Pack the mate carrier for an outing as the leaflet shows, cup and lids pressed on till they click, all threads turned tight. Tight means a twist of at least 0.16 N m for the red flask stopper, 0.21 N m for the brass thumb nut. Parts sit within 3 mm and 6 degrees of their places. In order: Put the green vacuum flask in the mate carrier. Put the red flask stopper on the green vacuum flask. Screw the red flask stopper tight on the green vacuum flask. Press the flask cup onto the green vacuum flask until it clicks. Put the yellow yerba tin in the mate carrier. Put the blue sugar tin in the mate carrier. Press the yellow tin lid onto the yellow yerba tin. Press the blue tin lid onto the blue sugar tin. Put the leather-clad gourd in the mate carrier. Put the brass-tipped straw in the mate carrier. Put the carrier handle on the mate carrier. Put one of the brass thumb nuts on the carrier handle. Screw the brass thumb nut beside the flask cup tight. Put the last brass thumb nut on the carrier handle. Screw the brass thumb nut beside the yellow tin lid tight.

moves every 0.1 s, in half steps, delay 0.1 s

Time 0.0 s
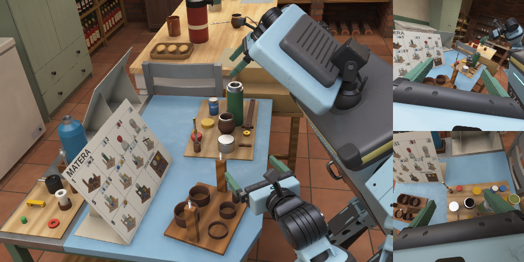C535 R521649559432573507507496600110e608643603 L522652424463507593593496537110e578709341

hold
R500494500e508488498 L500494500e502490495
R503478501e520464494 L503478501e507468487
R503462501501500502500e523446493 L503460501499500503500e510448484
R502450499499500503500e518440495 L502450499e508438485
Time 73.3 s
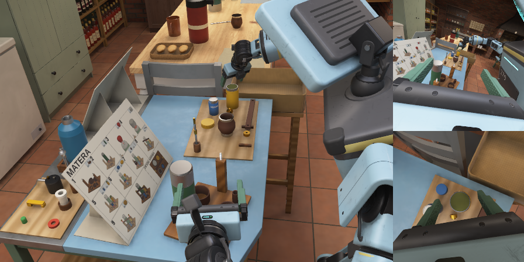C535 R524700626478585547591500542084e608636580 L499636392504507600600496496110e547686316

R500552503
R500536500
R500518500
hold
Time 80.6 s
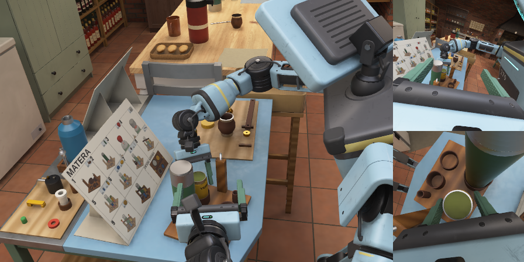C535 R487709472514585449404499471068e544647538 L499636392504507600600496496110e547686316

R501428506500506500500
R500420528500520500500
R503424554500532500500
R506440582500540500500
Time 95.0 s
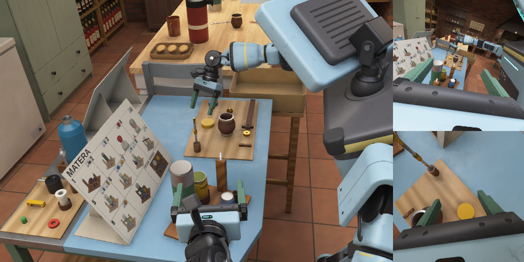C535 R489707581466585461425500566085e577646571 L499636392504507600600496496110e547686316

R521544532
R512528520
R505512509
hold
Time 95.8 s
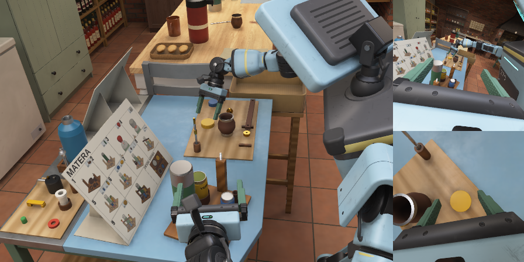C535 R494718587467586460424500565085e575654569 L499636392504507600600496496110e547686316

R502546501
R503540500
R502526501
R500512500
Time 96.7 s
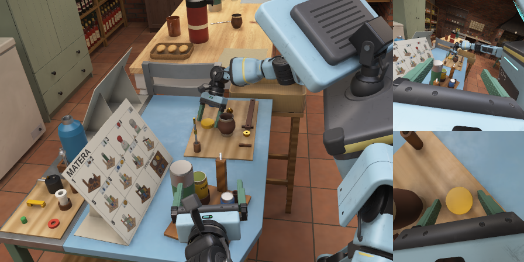C535 R494727587467586460423500564085e573658566 L499636392504507600600496496110e547686316

hold
hold
hold
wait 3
R500488500
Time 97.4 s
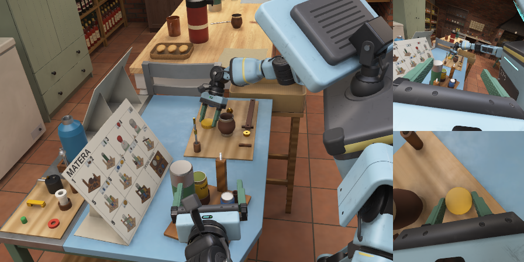C535 R494727587467586460423500564058e573658566 L499636392504507600600496496110e547686316

R500474500
R501448496500498500500
R500426487500494500500e521452522
R498414473500490500500
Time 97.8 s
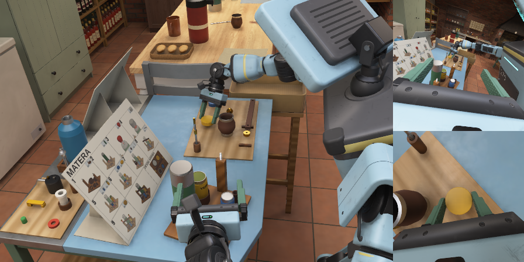C535 R494718587467586460423500563058e576652570 L499636392504507600600496496110e547686316

R495412458500488500500
R494412447500488500500
R493414441500488500500
R494418437500486500500
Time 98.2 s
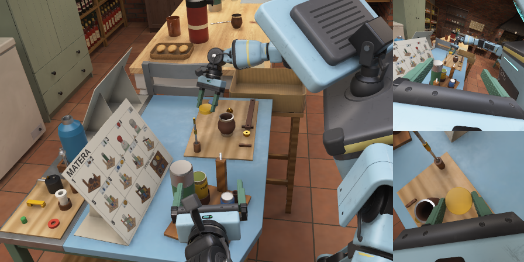C535 R493701578470586458418500557058e580644573 L499636392504507600600496496110e547686316

R492424433498484499500
R493430425497484500500
R491436418499484502500
R492446414500484500500e483472492
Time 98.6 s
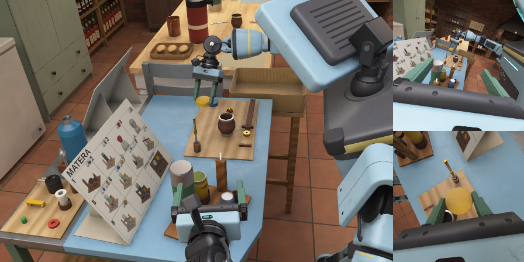C535 R492682561476586454411500547058e581636573 L499636392504507600600496496110e547686316

R491458406500482500500e479474488
R489470402500482500500e476482486
R490480400498484499500e470488483
R491492398498484499500e468494482
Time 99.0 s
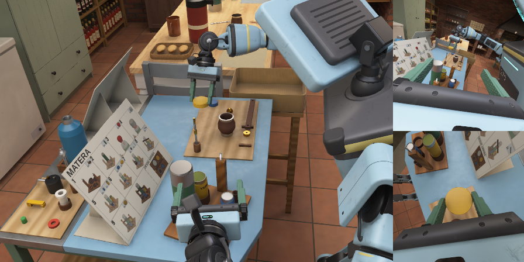C535 R490674540482586452406499534058e575632570 L499636392504507600600496496110e547686316

R490500397499484502500e465496480
R489510399499484502500e465498477
R490520400499484502500
R492532401500484500500
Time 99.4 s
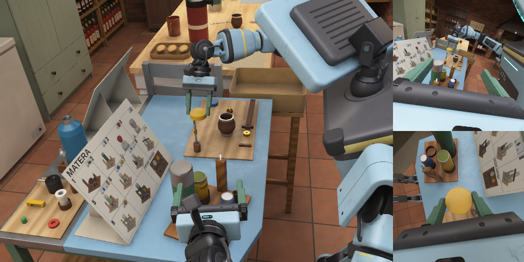C535 R488675517488586450403499523058e567631564 L499635392504507600600496496110e547686316

R491538406500486500500
R491546408500488500500
R492552414499488502500
R493554425499490502500
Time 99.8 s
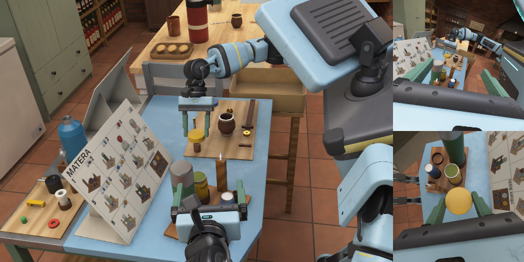C535 R486683499493586449401500513058e560634559 L499636392504507600600496496110e547686316

R493550438500492500500e469516468
R497538456500494500500
R498524473
R499512489
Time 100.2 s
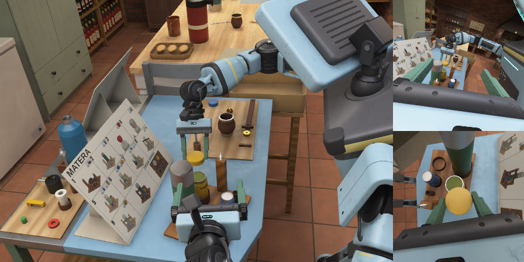C535 R485693485496586449400499507058e553638552 L499636392504507600600496496110e547686316

hold
hold
hold
R502498491
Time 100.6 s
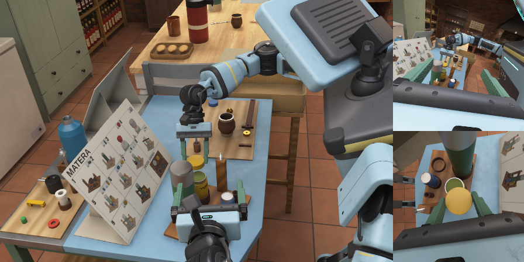C535 R485695483496586449400499506058e552639551 L499636392504507600600496496110e547686316

R505496478
R506496464
R507500457499498502500
R506512467
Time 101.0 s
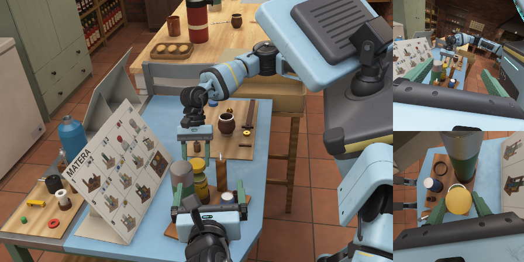C535 R486694477496586449400499506058e551639549 L499636392504507600600496496110e547686316

R503524480
R502528491
R501526498
R500522500
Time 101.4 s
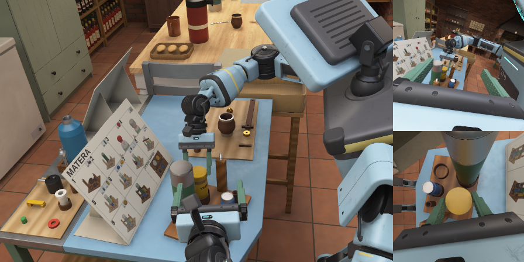C535 R486699473496585448400499505058e549641548 L499636392504507600600496496110e547686316

R500518500
R500512500
hold
hold
R500508500
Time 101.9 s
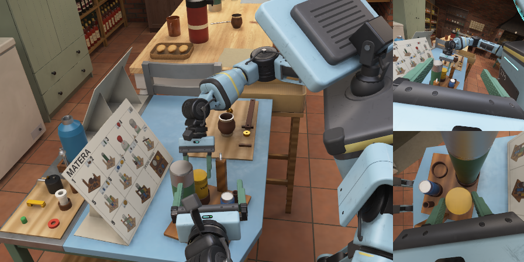C535 R486702473496585448400499506058e549643547 L499636392504507600600496496110e547686316

R500512500
R500516500
R502520501
hold
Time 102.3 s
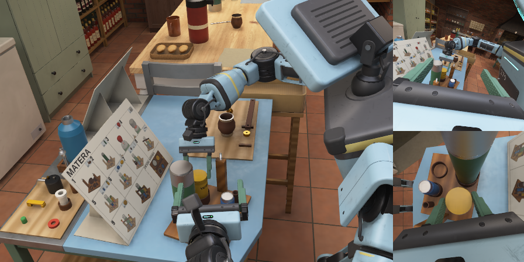C535 R486702473496585448400499506058e549643547 L499636392504507600600496496110e547686316

hold
R502510501
R500502500501500498512
R500502500
hold
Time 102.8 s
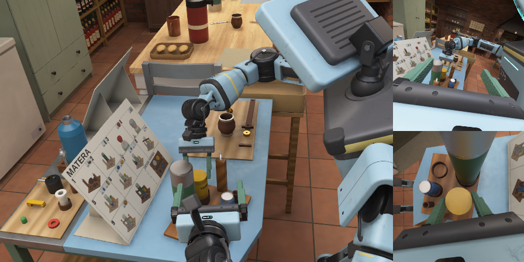C535 R486703473497585448400500506070e549644547 L499636392504507600600496496110e547686316

hold
hold
hold
R500486500
R500470503
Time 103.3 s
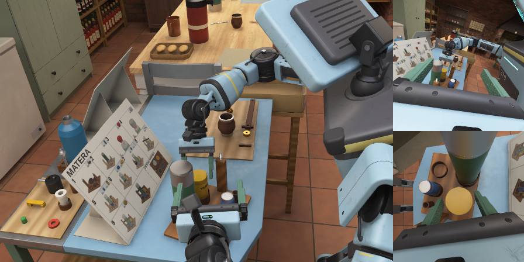C535 R486703473496585448400499506070e549644547 L499636392504507600600496496110e547686316

R500448513502508501500e510464513
R501434524500516500500e520454523
R503436554500522500500
R507454585500528500500
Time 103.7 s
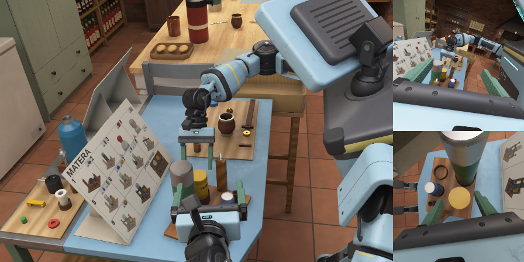C535 R486692476493585448401499512070e551637550 L499636392504507600600496496110e547686316

R507466600500532500500
R507472603500534500500
R507478603500536500500
R507480603500538500500e568482544
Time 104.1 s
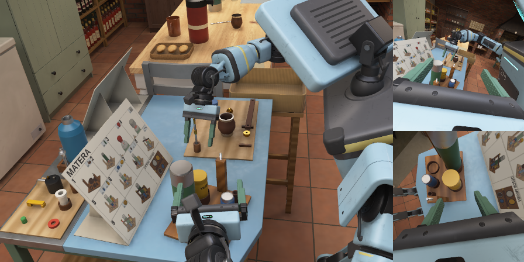C535 R488683500479585452408499538070e568632565 L499636392504507600600496496110e547686316

R508482606500542500500
R509484607500542500500
R508488609500542500500
R508492609501544498500
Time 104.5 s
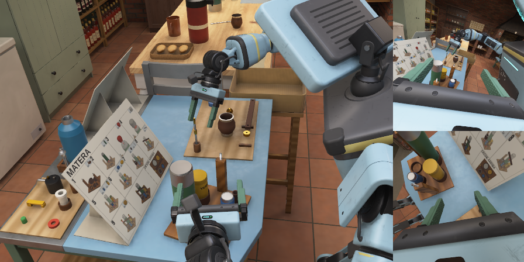C535 R490679520466585459422499562070e579630571 L499636392504507600600496496110e547686316

R508494609501546498500
R509496610500546500500
R508496611500546500500e547498515
R508498612502546501500e538496510
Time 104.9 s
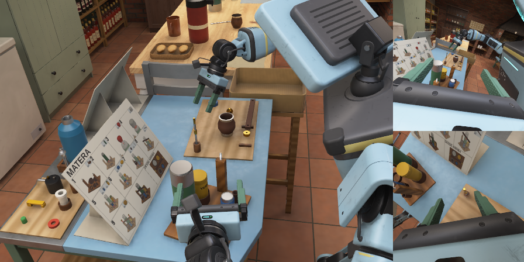C535 R492678545455585473448500585070e591631576 L499636392504507600600496496110e547686316

R509502610502546501500e534502509
R512504610500548500500e528504507
R512510610501546498500
R512514610501546498500
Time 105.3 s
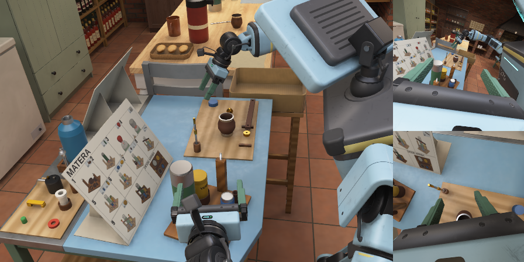C535 R494678572447585492486500599070e600631579 L499636392504507600600496496110e547686316

R514526608500546500500
R512532607502544501500
R513540602502542501500
R512546597502540501500e487508500
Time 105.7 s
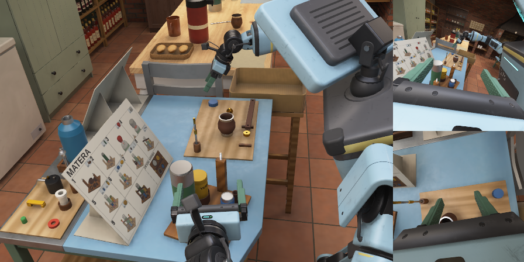C535 R497684596448585510520500598070e601634579 L499636392504507600600496496110e547686316

R512556591501538498500e480510497
R511562586502538501500e475512496
R512572581502536501500
R510576574500532500500
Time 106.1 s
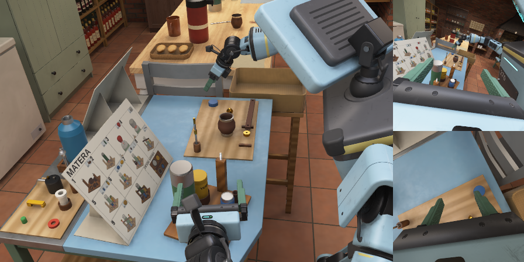C535 R499695614453585523545500590070e597636578 L499635392504507600600496496110e547686316

R509574566500528500500
R506564556503522500500
R504548539503516500500
R503530522502508501500
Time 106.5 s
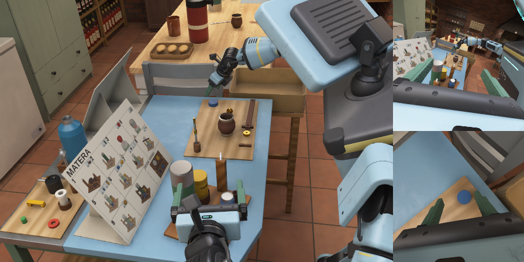C535 R501711629459585533563500578070e588642576 L499636392504507600600496496110e547686316

R500512510500504500500
R500504503
hold
hold
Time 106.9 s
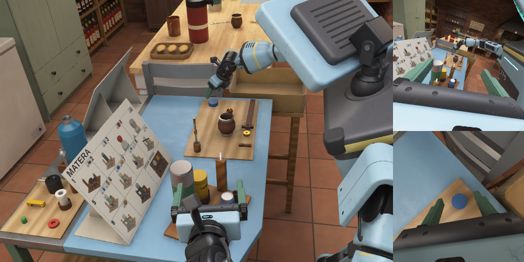C535 R501715633461585535566500575070e585645575 L499636392504507600600496496110e547686316

R498510499
R498522499
R497538498
R497548498
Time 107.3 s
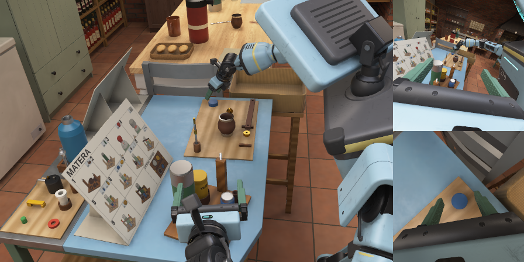C535 R501717632461585535566500575070e585646574 L499636392504507600600496496110e547686316

R498544496
R500528497
R500512500
hold
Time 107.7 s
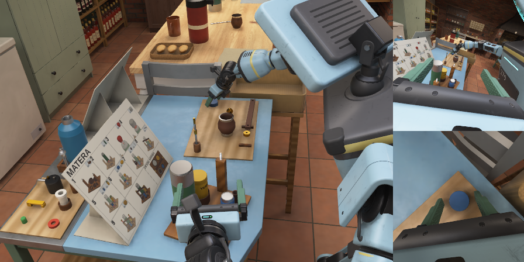C535 R501726632461585535566500575070e582651573 L499636392504507600600496496110e547686316

R500500500
hold
R500500500500500500464
hold
R500500500
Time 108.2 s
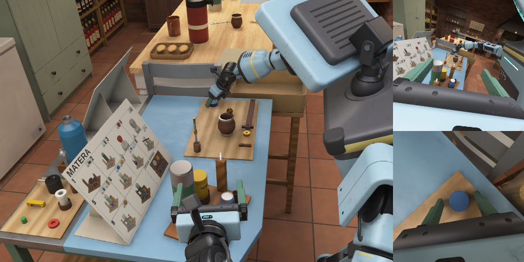C535 R501726632461585535566500575068e582651573 L499636392504507600600496496110e547686316

hold
hold
hold
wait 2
R500486500
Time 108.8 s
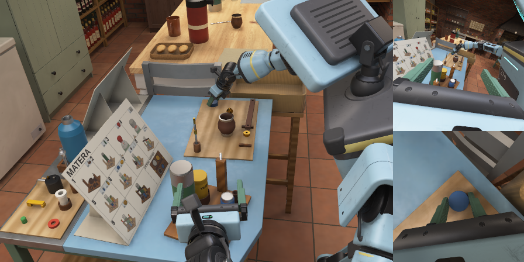C535 R501726632461585535566500575045e582651573 L499636392504507600600496496110e547686316

R498470499500498500500
R493444492500496500500
R487424484500494500500
R472414468500490500500
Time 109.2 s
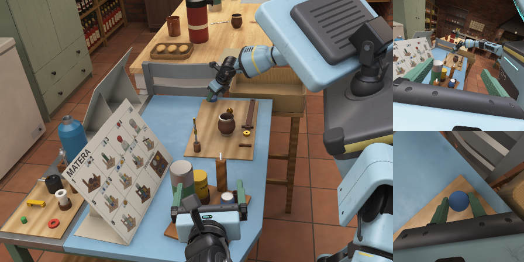C535 R499715630459585534564500577045e585645575 L499636392504507600600496496110e547686316

R459418452498488499500e497458500
R450420444498488499500e487460494
R449420442500488500500e485462493
R451420443500486500500e482464491
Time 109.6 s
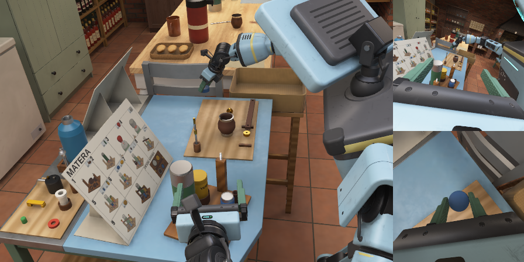C535 R490697618457585530557500582045e584636574 L499636392504507600600496496110e547686316

R451420443499484502500
R451424440500484500500
R449422439500486500500
R450424437500484500500
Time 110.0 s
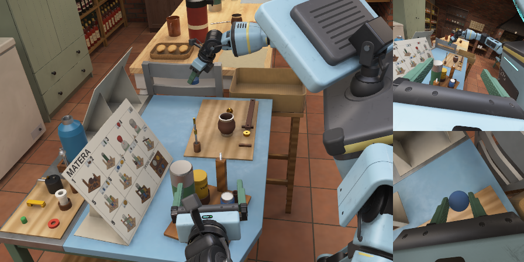C535 R480681607454585525548500588045e580631572 L499636392504507600600496496110e547686316

R454426433500482500500
R459432426500482500500
R462438419500484500500
R469446411500482500500
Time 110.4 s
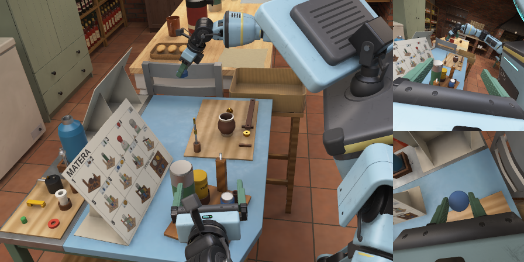C535 R470664589450585518534500594045e572623566 L499636392504507600600496496110e547686316

R475454403499482502500e487470484
R481464398499482502500e493472487
R487470395500482500500e490480487
R494482393498480499500e492482488
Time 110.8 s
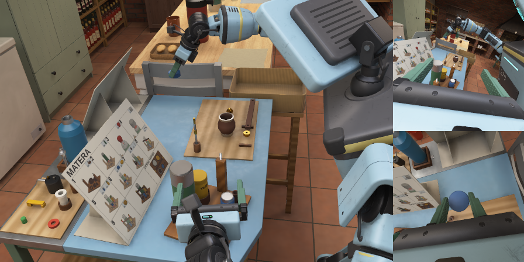C535 R466656569448584512522500597045e571618564 L499636392504507600600496496110e547686316

R498490391498480499500
R503494390500482500500
R505498388500482500500
R506500390499480502500
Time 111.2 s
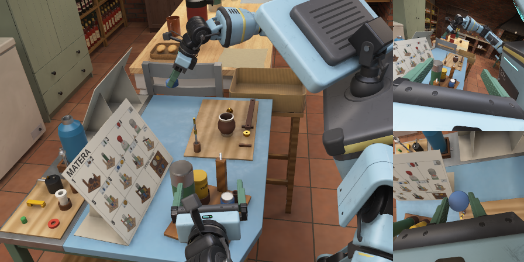C535 R466654545447585505508500600045e569615561 L499636392504507600600496496110e547686316

R506502390497480500500
R511504391498482499500e479486478
R513508390500482500500e480484477
R519514393500482500500
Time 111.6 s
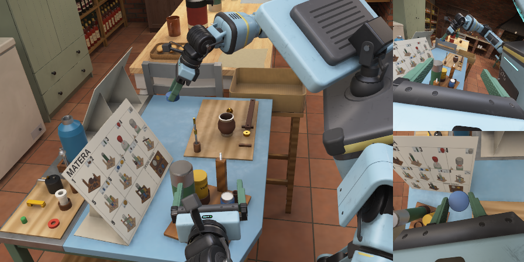C535 R468654520447585497494500600045e565613558 L499635392504507600600496496110e547686316

R527524396500482500500
R533532401500482500500
R539542406498482499500
R547548415497482500500e487504490
